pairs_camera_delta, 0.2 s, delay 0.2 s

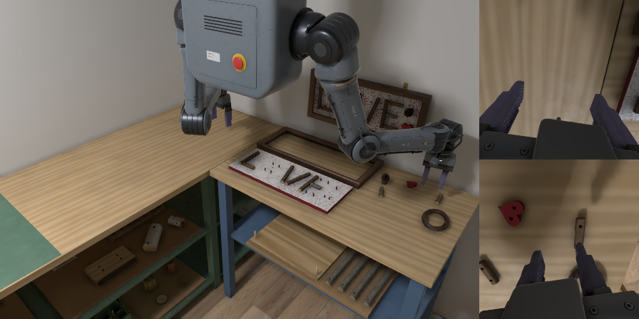R 691 83 1372, 1 85 52, 88 24 -41, 44. L -84 -178 1717, 2 85 52, 66 38 -65, 94. Base. Camera 869, -2 -85 -52

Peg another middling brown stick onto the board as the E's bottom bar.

R: position x=+33 y=+36 z=+2 rotation rx=+0.2 ry=+10.7 rz=+6.1 | base forward=+0 left=+0 turn_left=+0.0
